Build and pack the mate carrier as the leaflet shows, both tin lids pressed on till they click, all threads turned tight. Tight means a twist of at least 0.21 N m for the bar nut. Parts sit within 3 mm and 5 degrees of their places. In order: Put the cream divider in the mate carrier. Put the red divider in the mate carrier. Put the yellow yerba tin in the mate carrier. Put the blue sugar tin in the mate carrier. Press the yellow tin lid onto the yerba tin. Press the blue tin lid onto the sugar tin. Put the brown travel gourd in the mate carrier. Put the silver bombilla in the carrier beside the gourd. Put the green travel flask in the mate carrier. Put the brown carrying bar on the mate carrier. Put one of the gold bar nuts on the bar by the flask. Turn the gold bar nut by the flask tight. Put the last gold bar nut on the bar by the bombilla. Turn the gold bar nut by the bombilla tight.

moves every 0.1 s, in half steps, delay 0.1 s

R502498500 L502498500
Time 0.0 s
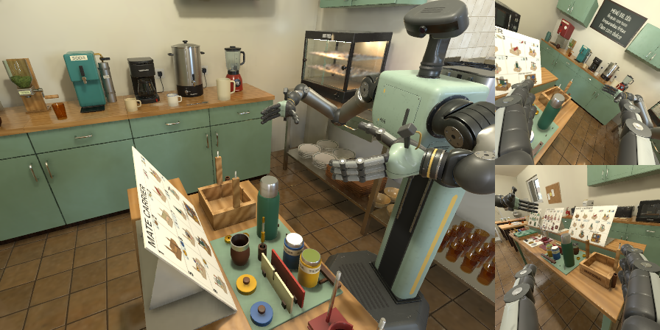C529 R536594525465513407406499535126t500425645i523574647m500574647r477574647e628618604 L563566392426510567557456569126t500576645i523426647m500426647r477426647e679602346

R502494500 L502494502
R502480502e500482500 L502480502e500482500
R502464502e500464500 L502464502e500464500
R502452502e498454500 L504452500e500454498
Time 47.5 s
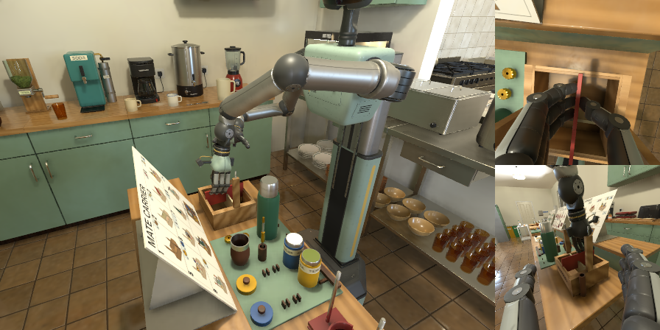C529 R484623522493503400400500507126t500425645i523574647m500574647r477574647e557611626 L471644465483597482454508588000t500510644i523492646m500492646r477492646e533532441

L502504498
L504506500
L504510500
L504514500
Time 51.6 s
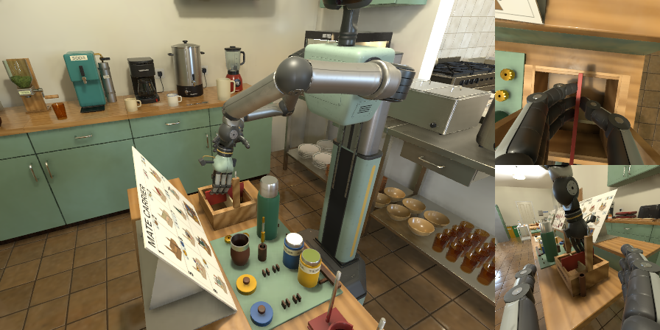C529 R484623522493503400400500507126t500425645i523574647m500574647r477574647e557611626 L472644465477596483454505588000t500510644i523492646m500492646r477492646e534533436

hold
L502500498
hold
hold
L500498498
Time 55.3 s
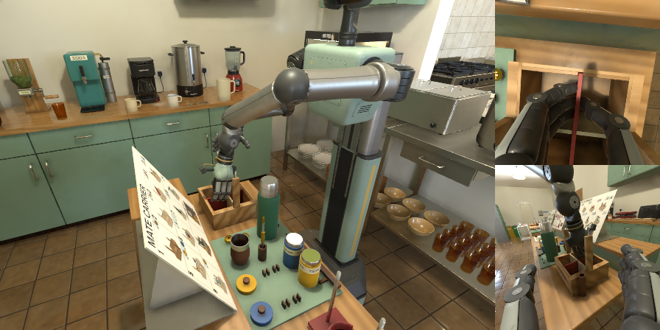C529 R484623522493503400400500507126t500425645i523574647m500574647r477574647e557611626 L472653465478596483454505589000t500510644i523492646m500492646r477492646e533540437

Lt500483492i500509497m500515493r500511495
Lt500493497i500504498m500506497r500505498
Lt500501500i500500499m500499500r500499500
Li500499500
Lt500501500
Li500499500m500500499r500499500
Lt500502500i500498500m500498500r500498500
Lt500504500i500496500m500496500r500496500
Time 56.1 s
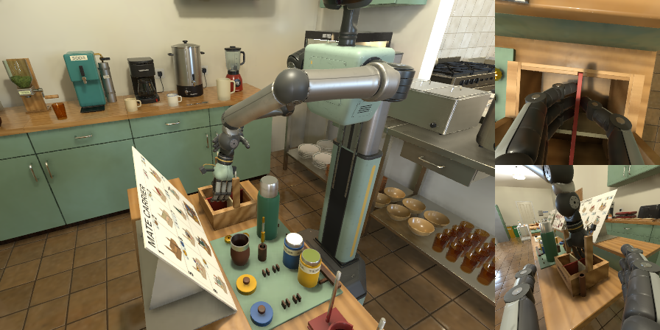C529 R484623522493503400400500507126t500425645i523574647m500574647r477574647e557611626 L472653465478596483454505588004t500512645i523490646m500490646r477489646e533540437

hold
Lr500498500
Li500498500r500499500
Lt500501500m500499500
Lr500499500
hold
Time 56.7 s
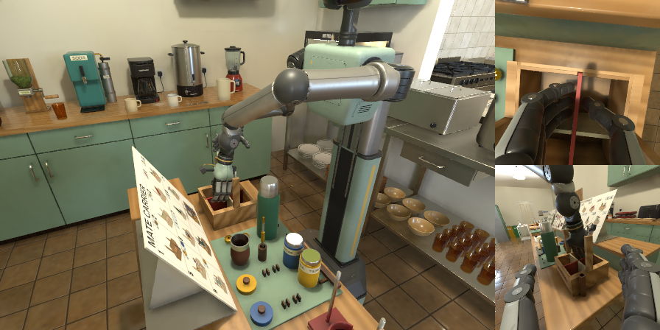C529 R484623522493503400400500507126t500425645i523574647m500574647r477574647e557611626 L472653465477596483454505588013t500516645i523486646m500486646r477485646e533540437

hold
L504478500t500503500i500497500m500497500r500497500
L504454500t500507500i500493500m500493500r500494500
L502426498t500510500i500490500m500490500r500491500
L504408498t500511500i500489500m500489500r500489500
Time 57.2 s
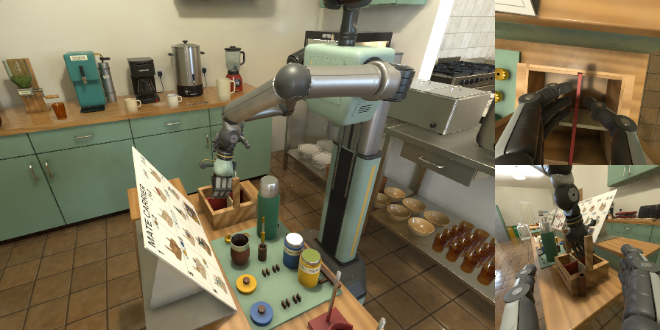C529 R484623522493503400400500507126t500425645i523574647m500574647r477574647e557611626 L472644465477596483454505588024t500522645i523480646m500480646r477480646e534534435

L504394500t500512500i500489500m500488500r500488500
L504388500t500512500i500489500m500488500r500488500
L505386491498500500500t500512500i500488500m500488500r500488500
L505392477498498502500t500512500i500488500m500489500r500489500
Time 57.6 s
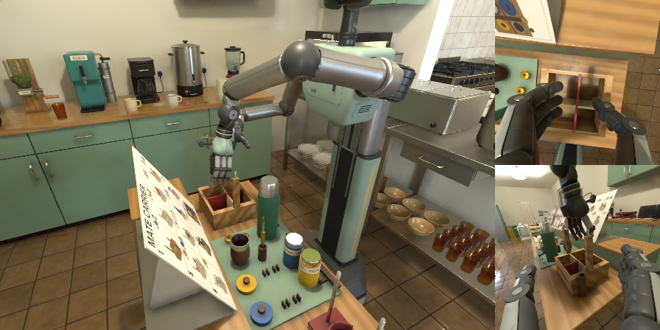C529 R484623522493503400400500507126t500425645i523574647m500574647r477574647e557611626 L472620464477596482454505588051t500535645i523466646m500466646r477466646e539520432

L509406453498492504500
L514426426497488506500
L522452405497486508500r500498500
L533478398495486509500
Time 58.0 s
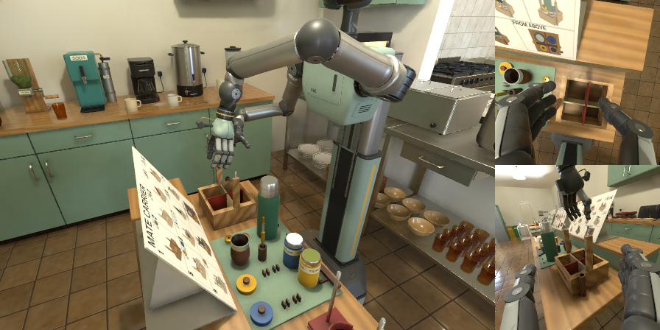C529 R484623522493503400400500507126t500425645i523574647m500574647r477574647e557611626 L474604450474594478447505585066t500543645i523458646m500459646r477459646e548510422

L547496398495484509500
L558504405495484509500e555494437
L568512410493484509500
L575518417493484509500
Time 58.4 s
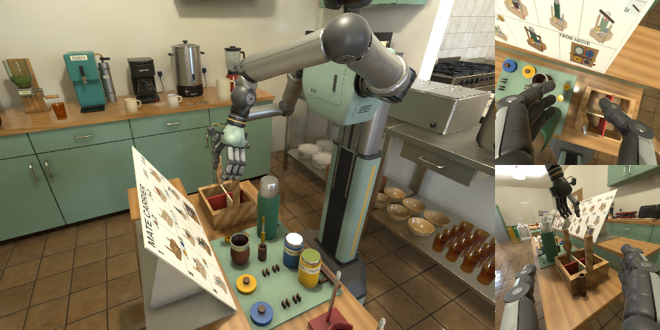C529 R484623522493503400400500507126t500425645i523574647m500574647r477574647e557611626 L486605429470591471437504578067t500543645i523458646m500459646r477458646e560509408

L579522417493484509500
L579522417493484509500
L579522419493484509500
L580522421493484509500e569516452
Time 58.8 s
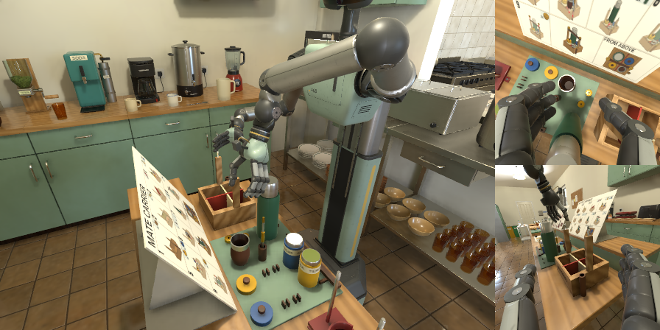C529 R484623522493503400400500507126t500425645i523574647m500574647r477574647e557611626 L502610411468587463428503570067t500543645i523458646m500459646r477458646e574512395

L580524425493484509500e568518458
L583528430493484509500e570524460
L588534438493484509500e570532462
L592538445491484509500e565534469
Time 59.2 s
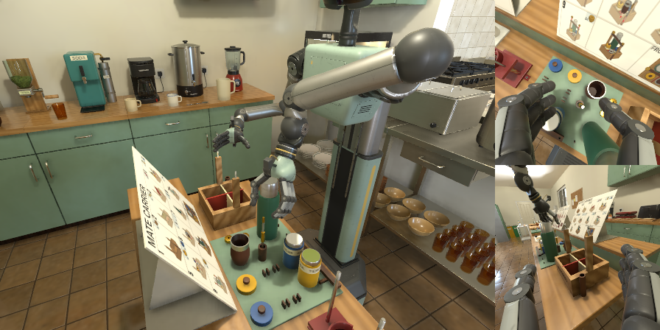C529 R484623522493503400400500507126t500425645i523574647m500574647r477574647e557611626 L520616396467583455420501561067t500543645i523458646m500459646r477458646e591517386

L594542455491484507500e567550468
L596546461491484507500e571564470
L589546468493484507500e570566476
L579548473493486507500e564564483
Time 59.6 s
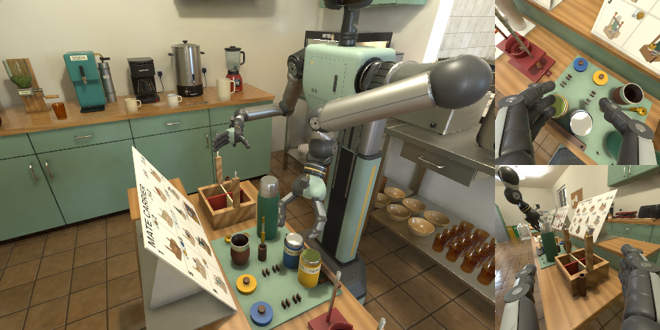C529 R484623522493503400400500507126t500425645i523574647m500574647r477574647e557611626 L540626387468578447414500551067t500543645i523458646m500459646r477458646e606530380

L552544482494492503500e543552491
L525538491496496500500e522542498
L508522497e506526497
hold
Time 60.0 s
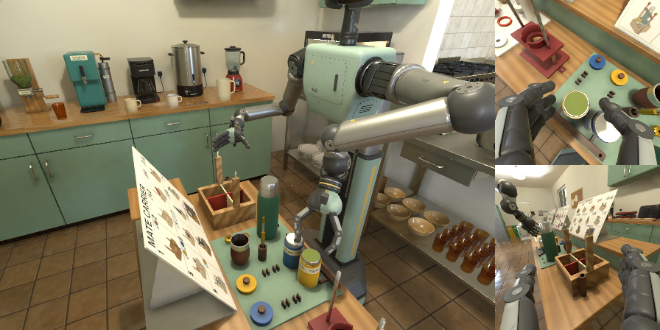C529 R484623522493503400400500507126t500425645i523574647m500574647r477574647e557611626 L547634384469576443412500547067t500543645i523458646m500459646r477458646e613539379

hold
hold
hold
hold
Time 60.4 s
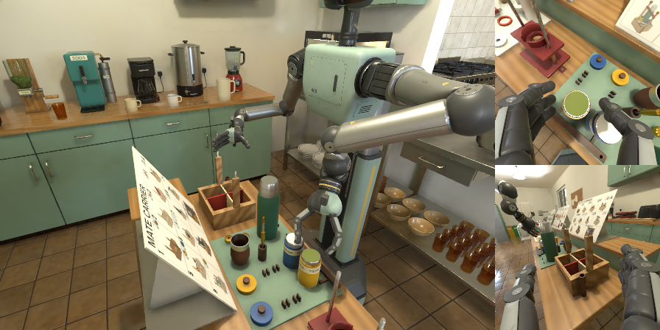C529 R484623522493503400400500507126t500425645i523574647m500574647r477574647e557611626 L547634384469576443412500547067t500543645i523458646m500459646r477458646e613539379

hold
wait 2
L500500504
L498500504
hold
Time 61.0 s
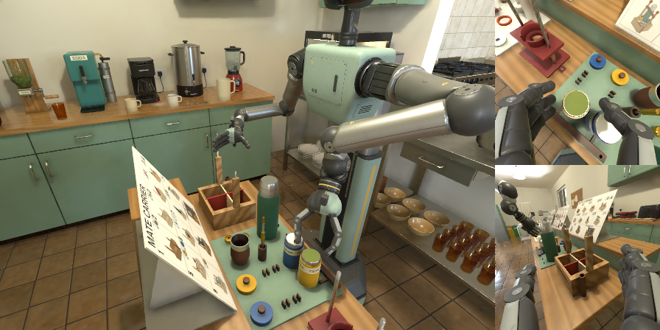C529 R484623522493503400400500507126t500425645i523574647m500574647r477574647e557611626 L546634384469576443412500547067t500543645i523458646m500459646r477458646e612539379

hold
hold
L502510498
L502522496500502500500e514518498
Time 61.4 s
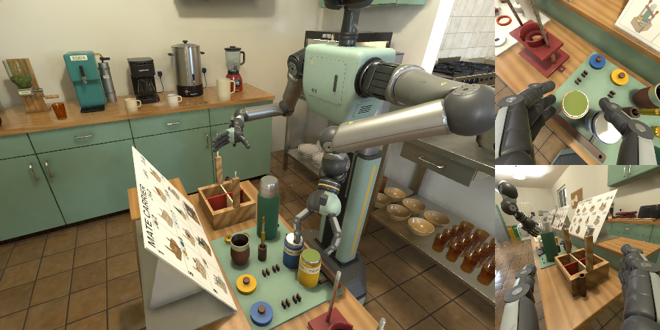C529 R484623522493503400400500507126t500425645i523574647m500574647r477574647e557611626 L546635384469576443412500548067t500543645i523458646m500459646r477458646e612539379

L502530496e516526498
L502532496e516532502
L502528500e512528501
L502522500e508520503
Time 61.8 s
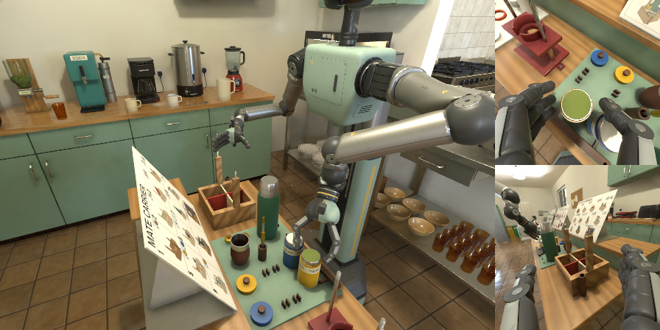C529 R484623522493503400400500507126t500425645i523574647m500574647r477574647e557611626 L546642383469576443412500548067t500543645i523458646m500459646r477458646e615545379

L500510502e504510500
hold
L502500502
hold
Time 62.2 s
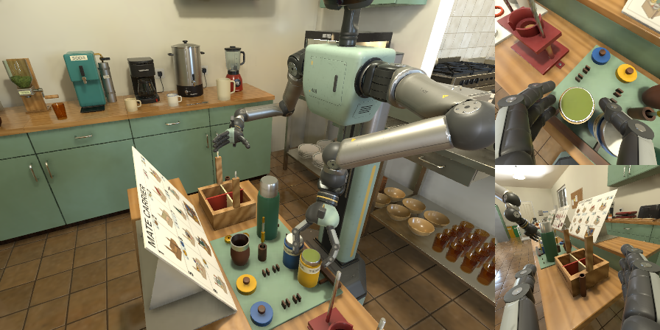C529 R484623522493503400400500507126t500425645i523574647m500574647r477574647e557611626 L546643383469576444412500548067t500543645i523458646m500459646r477458646e615547379

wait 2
Lt500497500i500504500m500504500r500504500
Lt500493500i500507500m500507500r500507500
Lt500490500i500510500m500510500r500510500
Lt500488500i500511500m500511500r500511500
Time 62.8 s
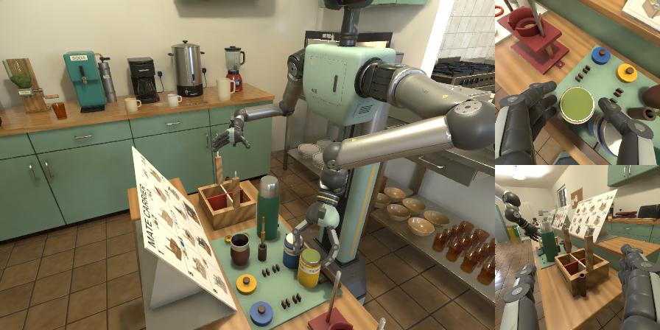C529 R484623522493503400400500507126t500425645i523574647m500574647r477574647e557611626 L546643383469576444412500548059t500540645i523463647m500463646r477463646e616547379

Lt500497499i500501500m500501500r500501500
Lt500488497i500504499m500505499r500505499
Lt500477493i500509498m500511498r500511498
Lt500471490i500514497m500516497r500517497
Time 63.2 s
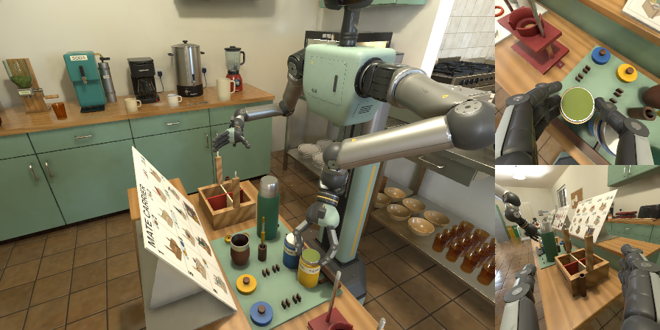C529 R484623522493503400400500507126t500425645i523574647m500574647r477574647e557611626 L546643383469576444412500548048t500533645i523469646m500467646r477467647e615547379

Lr500517496
Lt500472490i500509498m500522495r500522495
Lt500473491
Lt500475492i500503500
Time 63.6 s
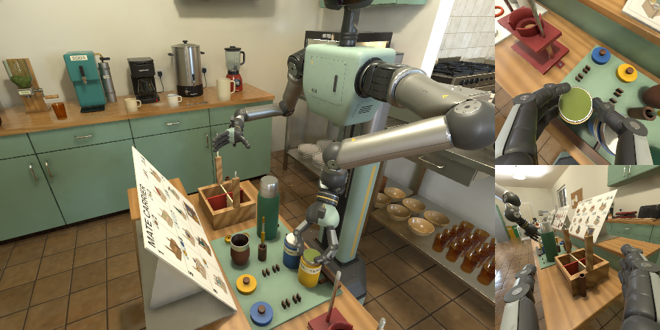C529 R484623522493503400400500507126t500425645i523574647m500574647r477574647e557611626 L546643383469576444412500548046t500530644i523482644m500466647r477466647e615547379

Lt500476492i500500501m500521495r500521495
L502488502t500478494i500498501m500520496
L502472500r500520496
L491450495500502500500t500479494i500498500
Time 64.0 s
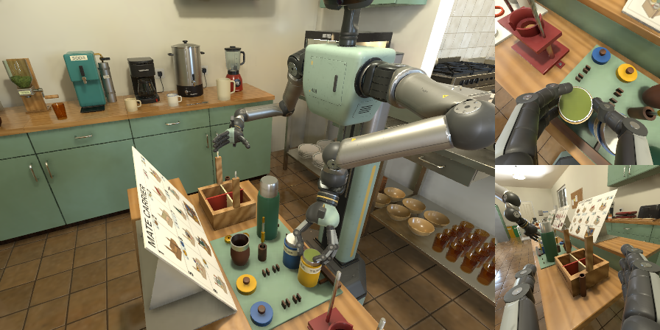C529 R484623522493503400400500507126t500425645i523574647m500574647r477574647e557611626 L546643383469577444412500548046t500530644i523484644m500466647r477466647e616546379

L476430485500506500500t500479494m500518496r500518496
L459420476500510500500t500479494
L443416472500514500500
L431418480500514500500
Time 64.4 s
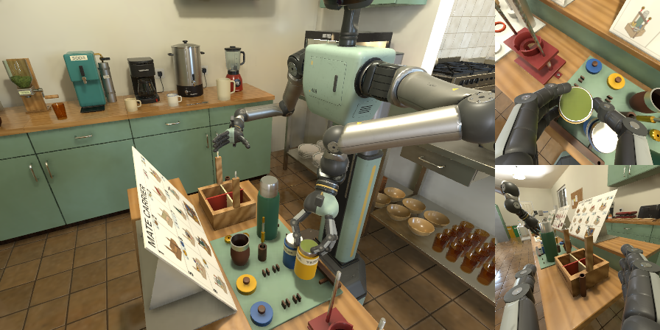C529 R484623522493503400400500507126t500425645i523574647m500574647r477574647e557611626 L540627379466577446415500553046t500531644i523482644m500467647r477466647e620541379

L425420494498514500500e464464502
L423428515498512500500e438460503
L419428533500510502500e422454509
L421434547500508502500e413438518
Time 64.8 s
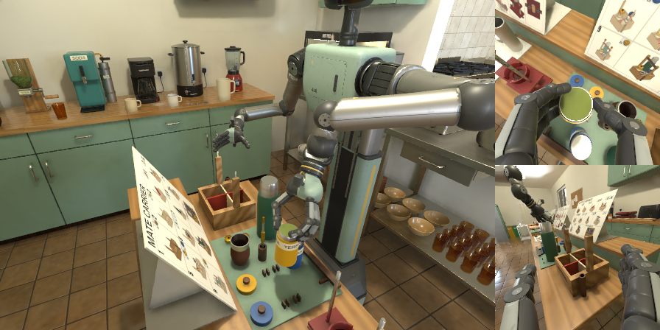C529 R484623522493503400400500507126t500425645i523574647m500574647r477574647e557611626 L523612379461577449421500561046t500531644i523482644m500467647r477466647e609532379

L423438553500508500500e411422528
L424440557500508500500e411426536
L426442557500508500500e418430543
L429444562500508500500e423434549
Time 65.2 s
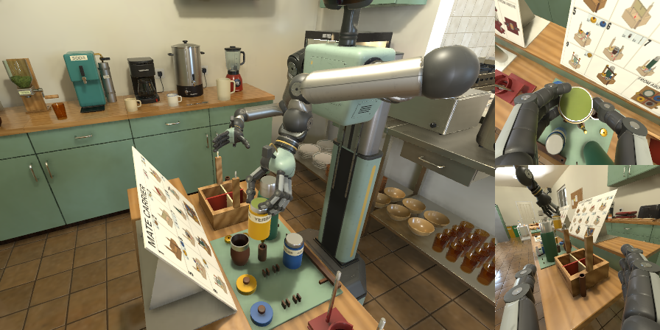C529 R484623522493503400400500507126t500425645i523574647m500574647r477574647e557611626 L506599391458577452425500566046t500531644i523482644m500467647r477466647e590517387

L435444570500508500500e428430556
L449450582500510500500e436440557
L462456593500510500500e441442563
L479468601500508500500e447446566
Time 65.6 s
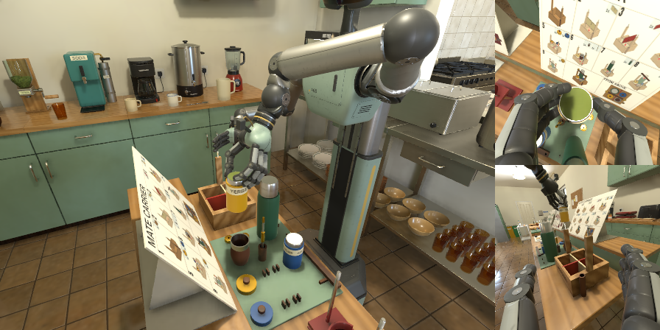C529 R484623522493503400400500507126t500425645i523574647m500574647r477574647e557611626 L493588406455577454429500570046t500531644i523482644m500467647r477466647e576503399

L496476605500508502500e454442574
L508482610500508500500e460444577
L512484607500508500500e465446580
L514486607500508500500e469450584
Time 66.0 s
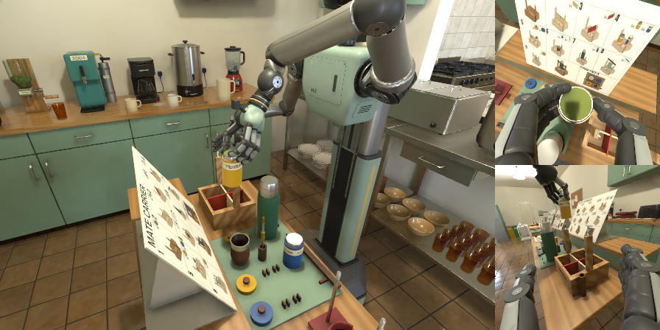C529 R484623522493503400400500507126t500425645i523574647m500574647r477574647e557611626 L491583429452576457433500574046t500531644i523482644m500467647r477466647e567491416

L514486607500508500500e471458586
L514498605502508500500t500480495e474462593
L514514603502508500500e466476592
L513542583500506500500e452506576
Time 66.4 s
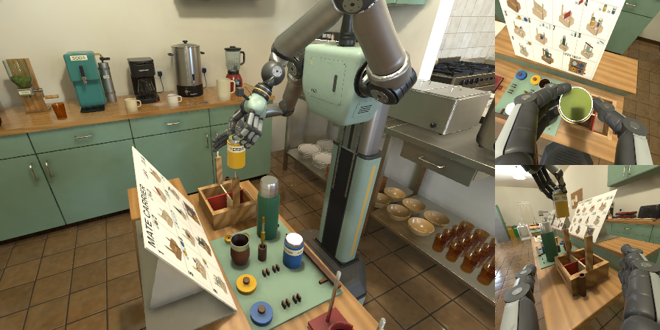C529 R484623522493503400400500507126t500425645i523574647m500574647r477574647e557611626 L494583453450576460438500578047t500531645i523482644m500467647r477467647e561482436

L508576553500504500500e440538553
L505598526i500499500e436556537
L503604506e437564527
L504606500e440574517
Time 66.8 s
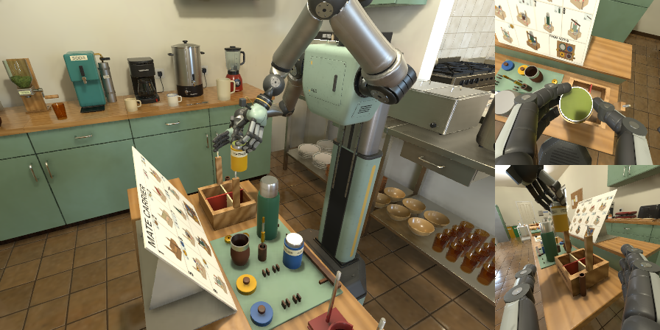C529 R483623522493503400400500507126t500425645i523574647m500574647r477574647e557611626 L494600463449576461440500580047t500531645i523481644m500467647r477467647e547493446

L504600500e445582508
L504582500
L502558500
L504532500
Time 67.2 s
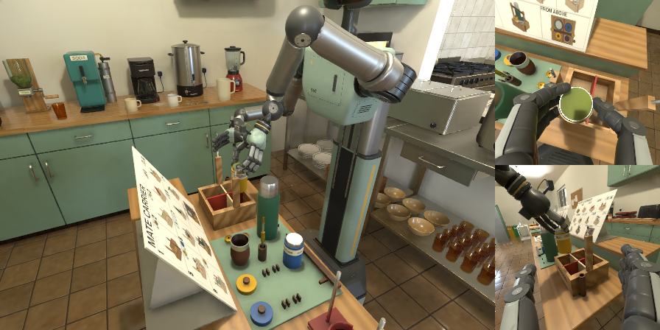C529 R484623522493503400400500507126t500425645i523574647m500574647r477574647e557611626 L494618463449576461440500580047t500531645i523481644m500467647r477467647e539505447

hold
L504500500
hold
hold
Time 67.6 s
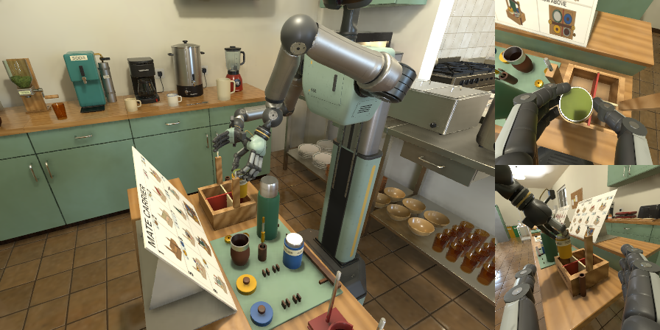C529 R484623522493503400400500507126t500425645i523574647m500574647r477574647e557611626 L494623463448576461440500580047t500531645i523481644m500467647r477467647e537509448

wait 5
L506498497
hold
L504496498
hold
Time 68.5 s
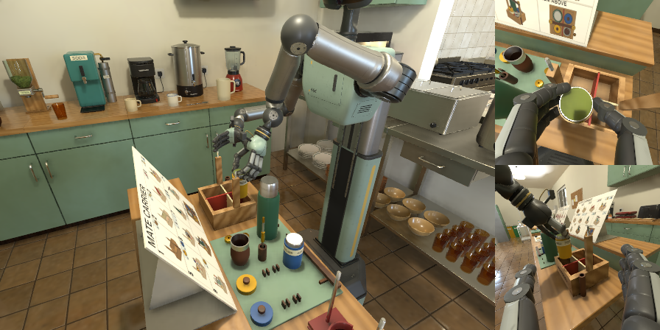C529 R484623522493503400400500507126t500425645i523574647m500574647r477574647e557611626 L495623463448576461440500580047t500531645i523481644m500467647r477467647e538509448

hold
L498508502496500498500
L496516504494498499500
L496516504494498499500
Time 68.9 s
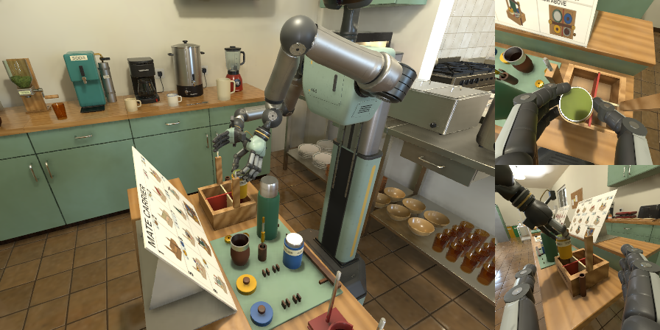C529 R484623522493503400400500507126t500425645i523574647m500574647r477574647e557611626 L494625464449576459439502579047t500531645i523481644m500467647r477467647e536511451

L500514502
L504516500
L504518498
L502526500
